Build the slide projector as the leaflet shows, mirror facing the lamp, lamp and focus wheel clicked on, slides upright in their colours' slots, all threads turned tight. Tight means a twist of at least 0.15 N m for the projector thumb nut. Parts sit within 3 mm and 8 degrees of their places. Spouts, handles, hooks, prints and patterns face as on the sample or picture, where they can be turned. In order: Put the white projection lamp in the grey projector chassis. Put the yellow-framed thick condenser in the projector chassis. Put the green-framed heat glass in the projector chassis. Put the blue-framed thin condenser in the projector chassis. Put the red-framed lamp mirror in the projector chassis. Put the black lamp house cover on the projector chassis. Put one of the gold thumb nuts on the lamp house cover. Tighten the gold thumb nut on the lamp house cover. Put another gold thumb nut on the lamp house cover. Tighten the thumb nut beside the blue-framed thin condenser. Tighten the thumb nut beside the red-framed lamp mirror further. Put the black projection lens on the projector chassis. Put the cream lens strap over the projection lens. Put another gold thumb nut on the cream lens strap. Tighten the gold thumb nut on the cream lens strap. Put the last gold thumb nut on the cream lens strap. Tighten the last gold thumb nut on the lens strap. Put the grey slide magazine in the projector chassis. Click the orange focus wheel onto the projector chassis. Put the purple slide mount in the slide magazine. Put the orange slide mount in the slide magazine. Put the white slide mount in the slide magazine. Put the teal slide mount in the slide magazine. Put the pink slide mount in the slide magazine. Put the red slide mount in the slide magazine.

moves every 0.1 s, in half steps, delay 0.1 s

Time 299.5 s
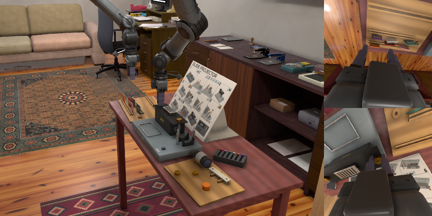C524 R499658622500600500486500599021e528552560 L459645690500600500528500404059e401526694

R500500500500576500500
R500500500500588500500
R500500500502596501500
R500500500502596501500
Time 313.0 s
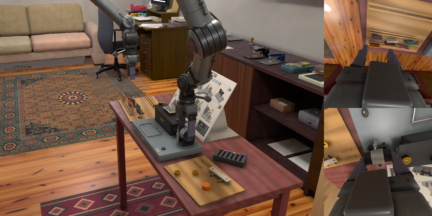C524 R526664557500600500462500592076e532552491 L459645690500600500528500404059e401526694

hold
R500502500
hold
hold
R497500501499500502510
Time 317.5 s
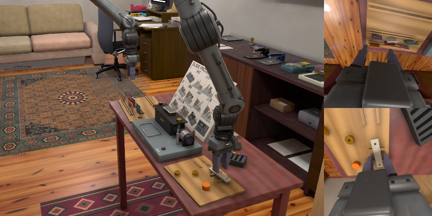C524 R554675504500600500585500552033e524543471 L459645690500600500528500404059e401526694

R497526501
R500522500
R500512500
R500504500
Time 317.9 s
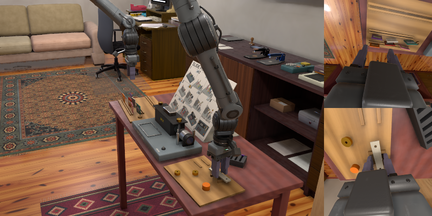C524 R554680504500600500585500552033e524547475 L459645690500600500528500404059e401526694

hold
R500500500500500500494
hold
hold
hold
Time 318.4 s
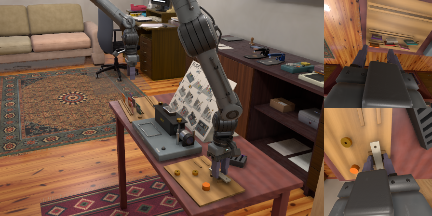C524 R554680504500600500585500552032e523547475 L459645690500600500528500404059e401526694

hold
R500500500500500500494
hold
R500500500500500500494
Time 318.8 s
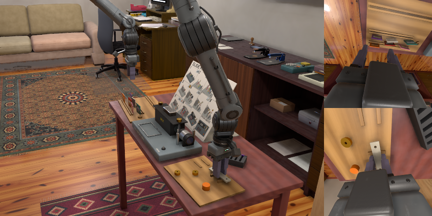C524 R554680504500600500585500552022e523547475 L459645690500600500528500404059e401526694

hold
R500500500500500500494
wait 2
R499480502500506500500
R496460505500512500500
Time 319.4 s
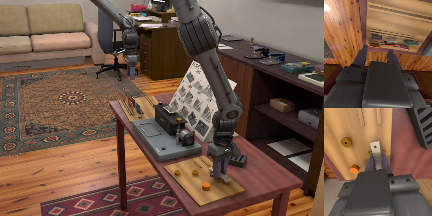C524 R553679505500600500586500551021e523546474 L459645690500600500528500404059e401526694

R495452511500520500500
R490452520500530500500
R487456527500536500500
R483460530499536502500
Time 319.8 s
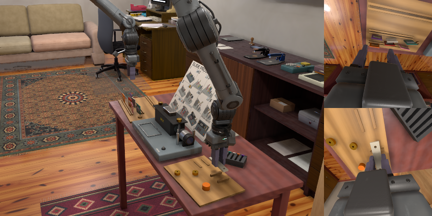C524 R551668508500600500595500531021e521541467 L459645690500600500528500404059e401526694

R484464534500536500500
R482466538500536500500
R479470539500536500500
R479474541500536500500
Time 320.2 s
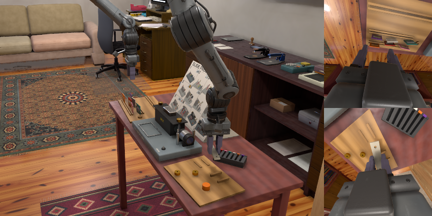C524 R547660516500600500600500504021e517541465 L459645690500600500528500404059e401526694

R479476541500536500500
R478478543500536500500
R478478543500536500500
R477480545500538500500
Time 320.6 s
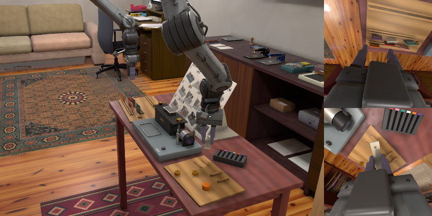C524 R542655526500600499597500476021e511545467 L459645690500600500528500404059e401526694

R477482545500536500500
R477484545500536500500
R477484545500536500500
R475486546500536500500
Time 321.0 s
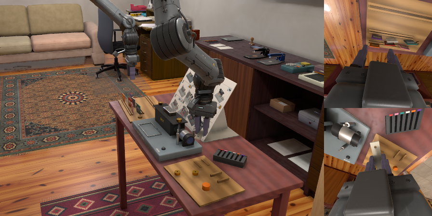C524 R538652534500600499588500453021e505548470 L459645690500600500528500404059e401526694

R476486547500536500500
R476486547500536500500
R476486547500536500500
R475490544500536500500
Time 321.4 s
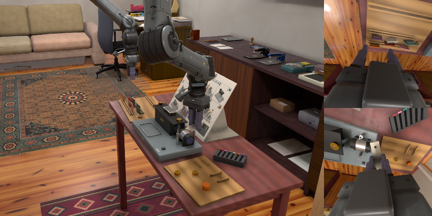C524 R533649544500600499572500431021e497554476 L459645690500600500528500404059e401526694

R476494547501536498500
R476498547501536498500
R479510539500534500500
R483522530500530500500
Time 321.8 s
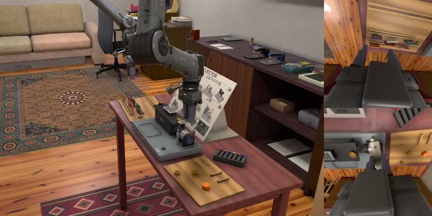C524 R527649555500600500547500412021e489558484 L459645690500600500528500404059e401526694

R491528516500520500500
R498526506500510500500
R502516501
hold
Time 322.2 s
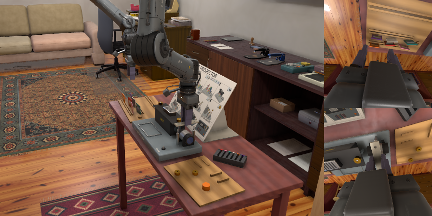C524 R526654558500600499538499408021e490559486 L459645690500600500528500404059e401526694

hold
hold
R498512499
R498526499503500499500
R500528500
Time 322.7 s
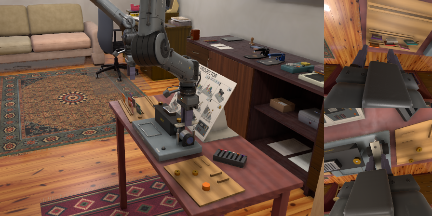C524 R526656557500600500538500408021e492559486 L459645690500600500528500404059e401526694

R501524498
R500522500
R500522500
hold
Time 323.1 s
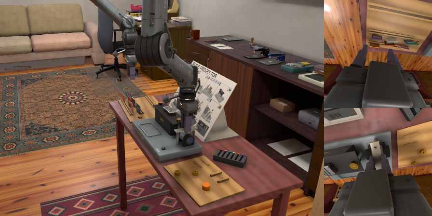C524 R526661557500600501538500408021e494560488 L459645690500600500528500404059e401526694

R500504500
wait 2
R500500500500500500510
R500500500500500500508
hold
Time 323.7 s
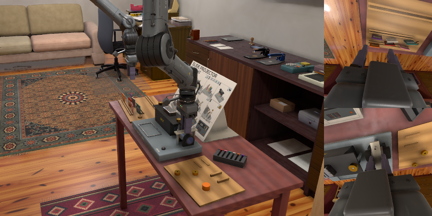C524 R526662557501600501538500408021e494560488 L459645690500600500528500404059e401526694

hold
hold
hold
hold
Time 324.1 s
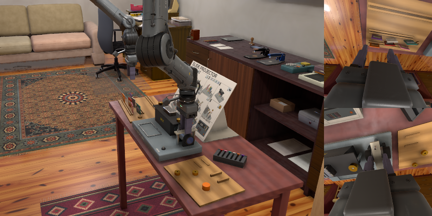C524 R526662557501600501538500408029e494560488 L459645690500600500528500404059e401526694

hold
R500480500500498500504
R499456497500494500500
R498436490500484500500
R497426481500472500500
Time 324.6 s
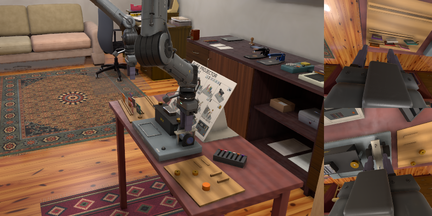C524 R526657557501600501540500409029e493559486 L459645690500600500528500404059e401526694

R493434465500466500500
R487450447498464499500
R484478433498462499500
R485504427499462502500
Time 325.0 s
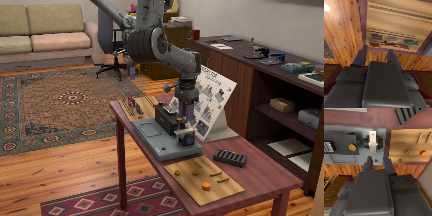C524 R524644550501600501561500421033e489553477 L459645690500600500528500404059e401526694

R485524427499462502500
R484534428500464500500
R483540430500464500500
R484544433500464500500
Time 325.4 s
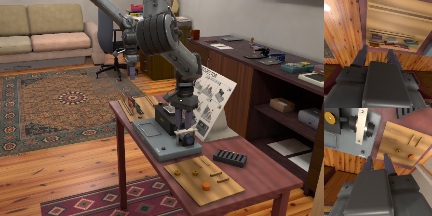C524 R521647534500600500581500441033e497543464 L459645690500600500528500404059e401526694

R486546436500464500500
R487548438500464500500
R489546448500468500500
R492542458500472500500
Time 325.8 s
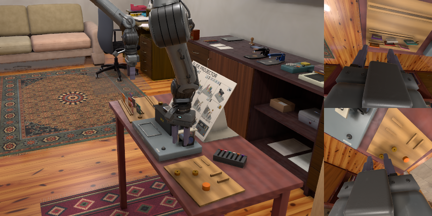C524 R517659518500600500595500469033e505537459 L459645690500600500528500404059e401526694

R492538466500474500500
R494538472500478500500
R495538476500480500500
R495540481500480500500
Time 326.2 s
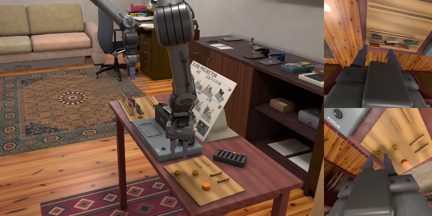C524 R516668511500600500599500487033e506539460 L459645690500600500528500404059e401526694

R496536488500482500500
R498530495500486500500
R498516499500492500500
R500504500
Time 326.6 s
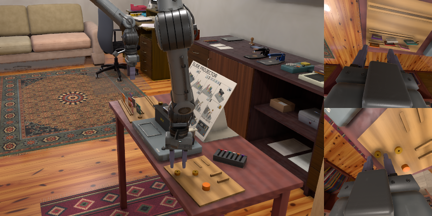C524 R515674508500600500600500499033e507542463 L459645690500600500528500404059e401526694

hold
hold
R500508500
R498518499
